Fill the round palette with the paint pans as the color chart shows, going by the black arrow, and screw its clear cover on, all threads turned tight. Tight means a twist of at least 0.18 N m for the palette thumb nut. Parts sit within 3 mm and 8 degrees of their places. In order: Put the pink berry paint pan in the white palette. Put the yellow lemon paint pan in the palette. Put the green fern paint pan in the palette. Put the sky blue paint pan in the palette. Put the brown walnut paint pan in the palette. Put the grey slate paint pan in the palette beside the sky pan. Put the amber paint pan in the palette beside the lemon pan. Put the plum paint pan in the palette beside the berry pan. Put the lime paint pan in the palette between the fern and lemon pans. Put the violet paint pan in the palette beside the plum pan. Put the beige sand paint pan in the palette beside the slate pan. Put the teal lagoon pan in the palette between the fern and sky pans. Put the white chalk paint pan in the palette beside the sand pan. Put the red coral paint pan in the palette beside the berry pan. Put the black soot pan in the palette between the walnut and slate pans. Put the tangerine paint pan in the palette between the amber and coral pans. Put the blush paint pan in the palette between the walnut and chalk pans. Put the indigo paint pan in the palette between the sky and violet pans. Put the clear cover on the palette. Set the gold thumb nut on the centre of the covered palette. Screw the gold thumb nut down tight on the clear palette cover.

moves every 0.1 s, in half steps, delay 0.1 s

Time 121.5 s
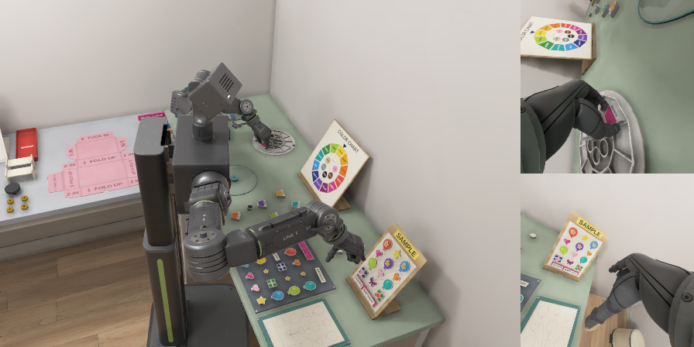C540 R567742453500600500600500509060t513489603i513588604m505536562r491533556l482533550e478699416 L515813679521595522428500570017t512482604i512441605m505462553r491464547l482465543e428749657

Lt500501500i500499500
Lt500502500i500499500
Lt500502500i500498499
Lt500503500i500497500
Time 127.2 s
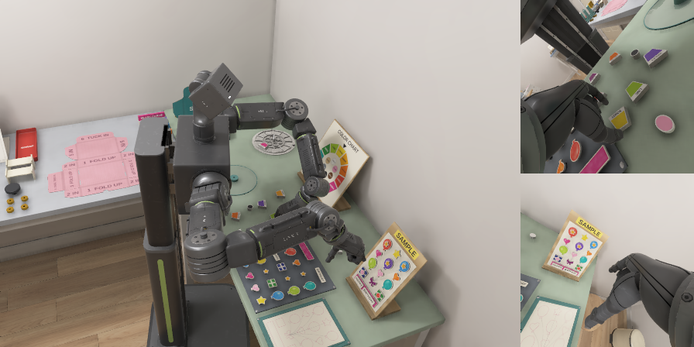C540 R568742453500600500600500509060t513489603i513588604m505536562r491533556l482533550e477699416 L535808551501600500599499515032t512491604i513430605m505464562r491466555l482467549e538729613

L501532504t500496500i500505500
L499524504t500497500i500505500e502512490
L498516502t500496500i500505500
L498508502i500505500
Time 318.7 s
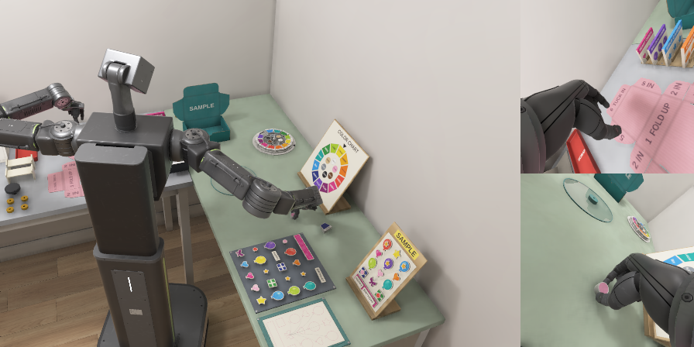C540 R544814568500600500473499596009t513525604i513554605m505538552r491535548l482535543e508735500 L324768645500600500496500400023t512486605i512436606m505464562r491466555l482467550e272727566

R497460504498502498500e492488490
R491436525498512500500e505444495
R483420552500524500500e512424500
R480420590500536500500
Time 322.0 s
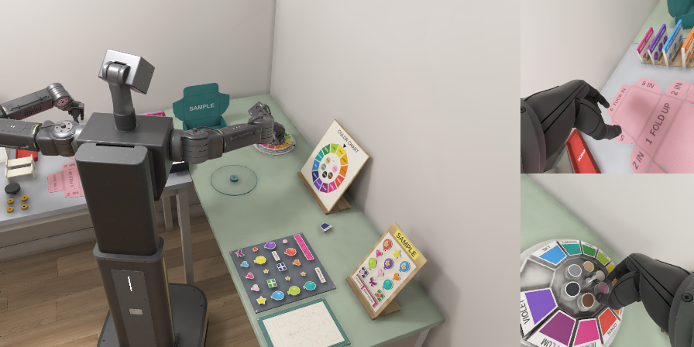C540 R530811686501600500596499529009t513525604i513554605m505538552r492536547l482535543e508744606 L324768645500600500496500400023t512486605i512436606m505464562r491466555l482467550e272728565

R499504496
R500508498
R500512498
R500510498
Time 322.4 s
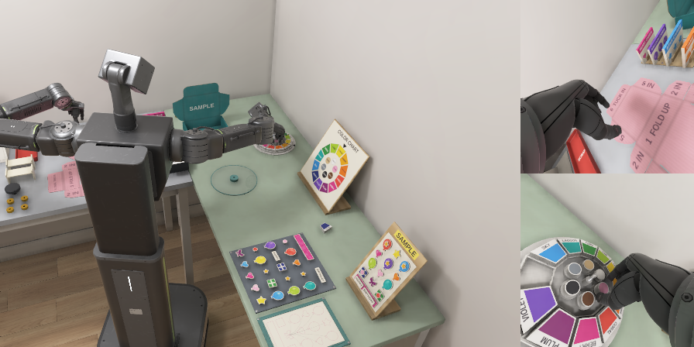C540 R530812685501600500596499529009t513525604i513554605m505538552r492536547l482535543e509744606 L324768645500600500497500400023t512486605i512436606m505464562r491466555l482467550e272728565

R498508498
hold
hold
hold
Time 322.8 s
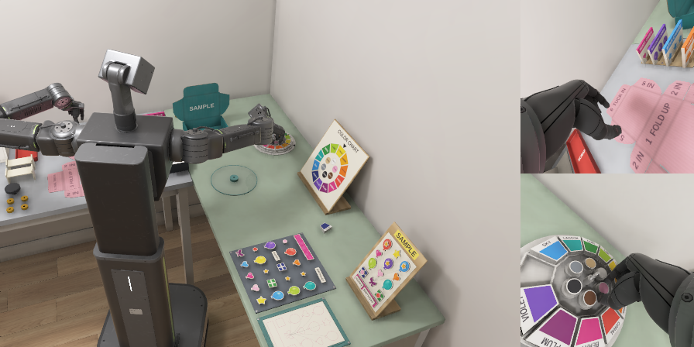C540 R530813685501600500596499529008t513525604i513554605m505538552r492536547l482535543e508745606 L324768645500600500496500400023t512486605i512436606m505464562r491466555l482467550e272728565

Rt501505499i501494499
R500498498t500499500i500499500
Ri500501500
Rt500498500i500501500
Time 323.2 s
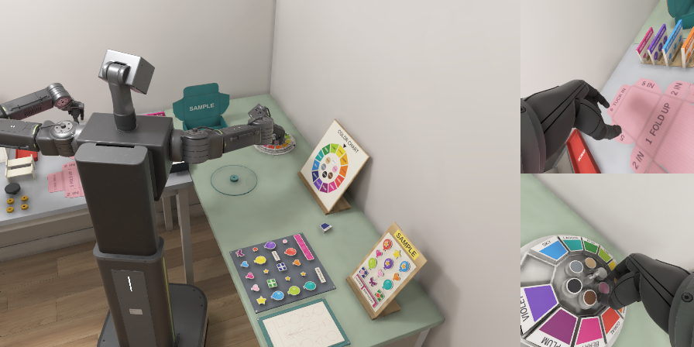C540 R530813685501600500596499529010t512524604i513556606m505538552r492536547l482535543e508745606 L324768645500600500496500400023t512486605i512436606m505464562r491466555l482467550e272728565

Rt500498500i500502500
Rt500497500i500503500
Rt501497500
Ri500503500
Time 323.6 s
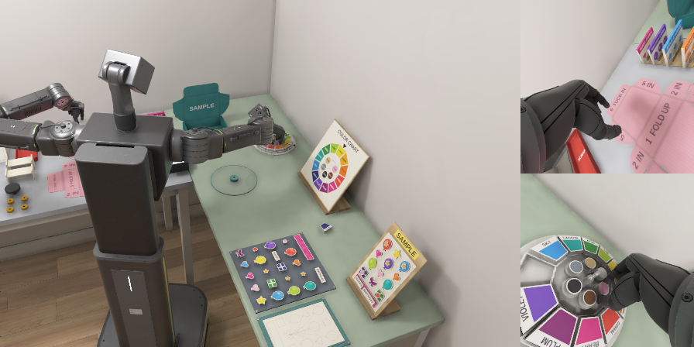C540 R530813685501600500596499529013t512522604i513557605m505538552r492536547l482535543e508745606 L324768645500600500496500400023t512486605i512436606m505464562r491466555l482467550e272728565

Rt501498500
hold
Ri501502500
R501498496t502498500
R501496496
R501490494i500502500
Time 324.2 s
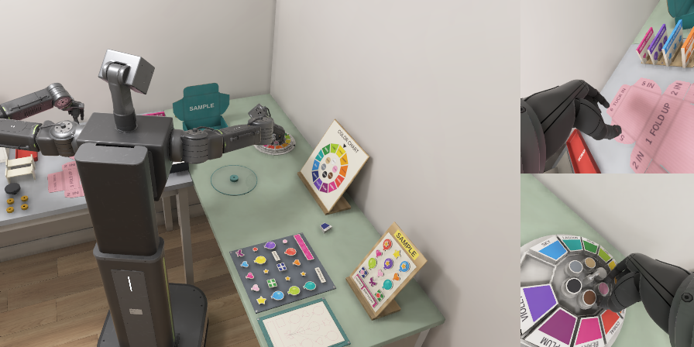C540 R530813685501600500596499528015t512521604i513559605m505538552r492536547l482535543e508745606 L324768645500600500496500400023t512486605i512436606m505464562r491466555l482467550e272728565

R499484496
R499476496t500502500i500497499m500499510r500498508l501498507
R501466496t500508499i501492499m500499508r500498507l501498505
R501452496t499500500i500499500m500499508r500499507l500499506
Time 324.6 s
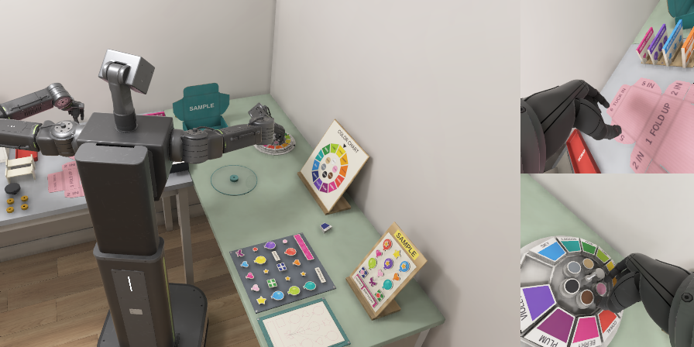C540 R530811685501600500596499529017t514519604i513560605m505537554r492535549l482534544e509744605 L324768645500600500497500400023t512486605i512436606m505464562r491466555l482467550e272728565

R500432498t500504500i500497500m500500502r500500502l500500501
R500408498t499496501i499504501m500500502r500500502l500500501e516452493
R500386500r500500501e515436495
R498370500e511420496 Le500496502
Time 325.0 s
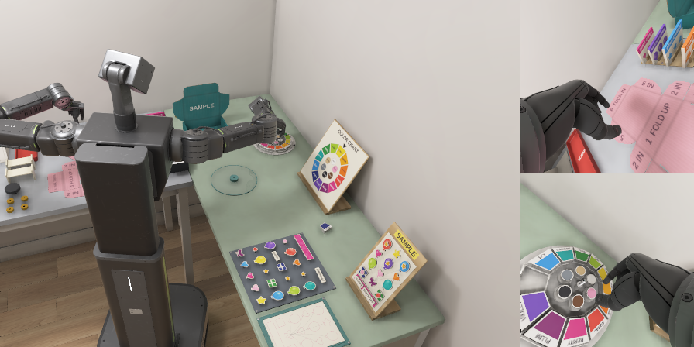C540 R530802685501600500596499528011t513523604i513557605m505536561r492534555l482533549e512739603 L324768645500600500497500400023t512486605i512436606m505464562r491466555l482467550e272728565

R498374500e506418499 Le499496504
R500388500e500422500
R500418498e498442502
R500452498e497468504
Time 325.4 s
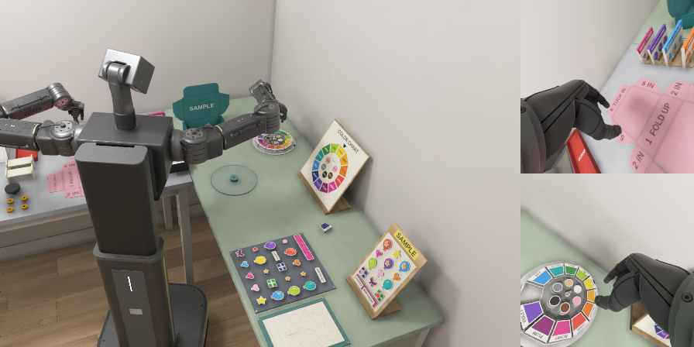C540 R530782685501600500596499529016t513520605i513559606m505537562r492534556l482533550e514726602 L324768645500600500497500400023t512486605i512436606m505464562r491466555l482467550e272727565

R500478498e498486502
hold
R500498498
hold
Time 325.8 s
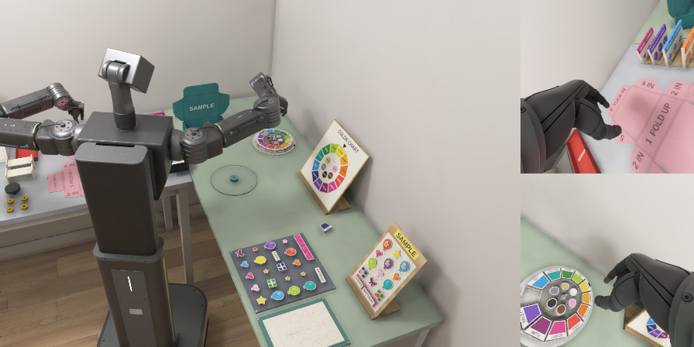C540 R530776685501600500596499529016t513520605i513559606m505537562r492534556l482533550e514722602 L324768645500600500496500400023t512486605i512436606m505464562r491466555l482467550e272727565

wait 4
R499498496
hold
hold
R500498498
hold
hold
B501502493
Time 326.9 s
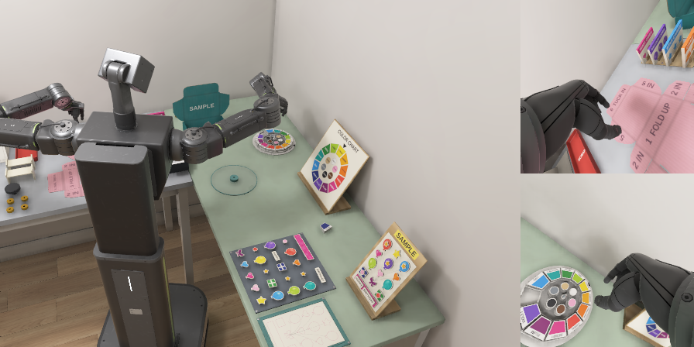C540 R530776685501600500596499529016t513520605i513559606m505537562r492534556l482533550e514722602 L324768645500600500496500400023t512486605i512436606m505464562r491466555l482467550e272727565

B502505481
B503509468
B505513456
B506516445
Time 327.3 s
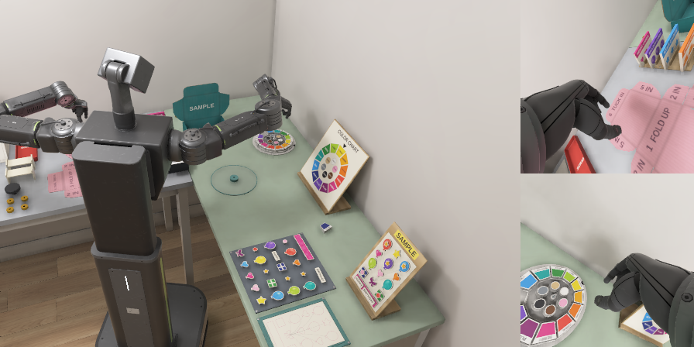C540 R535776679501600500597499524016t513520605i513559606m505537562r492534556l482533550e515722597 L328768650500600500491500400023t512486605i512436606m505464562r491466555l482467550e272727573

B508519436
B508520430
B509521425
B509521423
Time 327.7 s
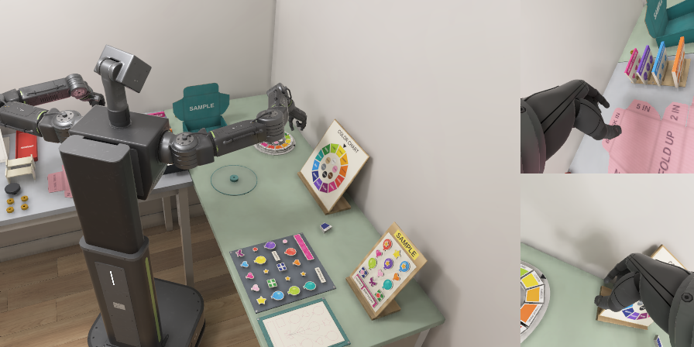C540 R551776656501600500600499505016t513520605i513559606m505537562r492534556l482533550e516722579 L342768665500600500473500404023t512486605i512436606m505464562r491466555l482467550e273727600

B509521424
B509520428
B508519434
B507517442
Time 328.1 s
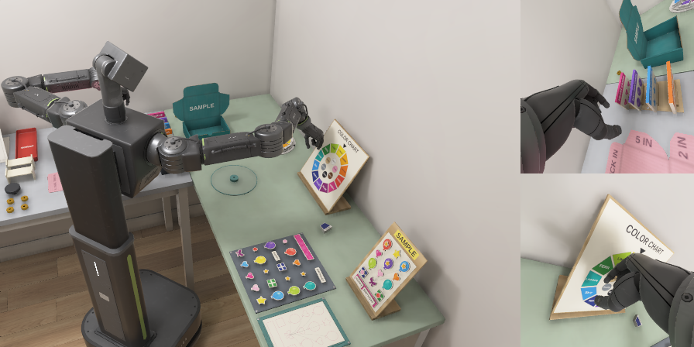C540 R565776623501600500599499483016t513520605i513559606m505537562r492534556l482533550e514722557 L363768680500600500452500412023t512486605i512436606m505464562r491466555l482467550e281727631

B505514452
B504510464
B503507476
B501503489
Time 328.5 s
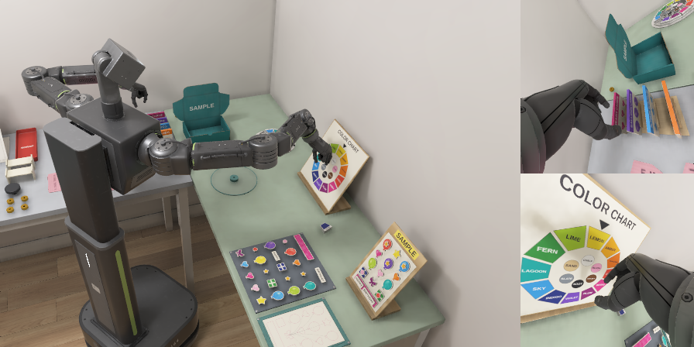C540 R570776601501600499595499469016t513520605i513559606m505537562r492534556l482533550e509722542 L378768687500600500440500420023t512486605i512436606m505464562r491466555l482467550e290727651

hold
hold
hold
hold
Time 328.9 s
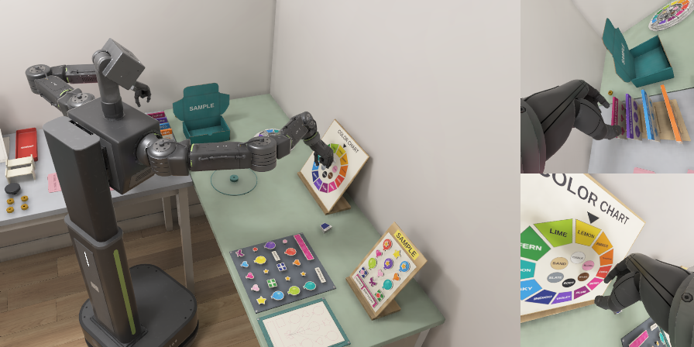C540 R570776598501600499594499467016t513520605i513559606m505537562r492534556l482533550e508722541 L381768687500600500438500421023t512486605i512436606m505464562r491466555l482467550e291727653

hold
R502514478500506500500t500495500i500504500e499494494
R506530452500514500500t500490500i500510500e499490484
R510548422500524500500t500489500i500511500e500494471
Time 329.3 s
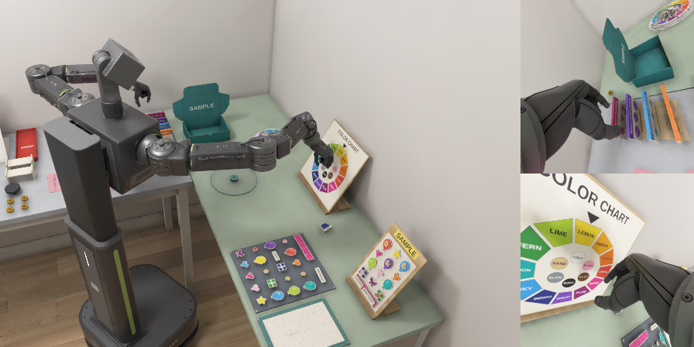C540 R570776598500600499594499466017t512519605i513560606m505537562r492534556l482533550e508722540 L381768687500600500438500421023t512486605i512436606m505464562r491466555l482467550e291727653

R512560402502534500500t500492500
R510562384502540500500
R504558372500544500500
R501558367500544500500
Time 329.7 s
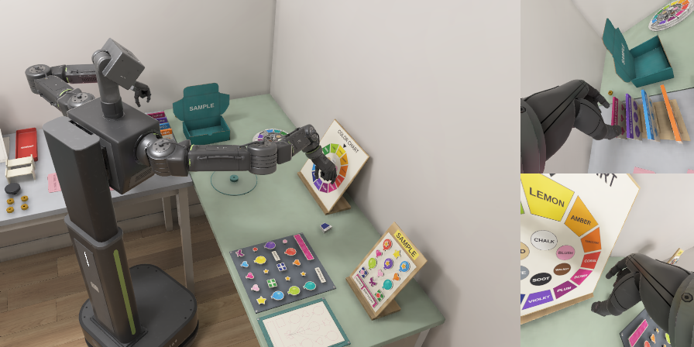C540 R572785584500600500587500451033t512508605i513571606m505537562r492534556l482533550e508722534 L381768687500600500438500421023t512486605i512436606m505464562r491466555l482467550e291727653

R502562370500544500500
R504572382500540500500
R506578401500534500500
R504576431500524500500
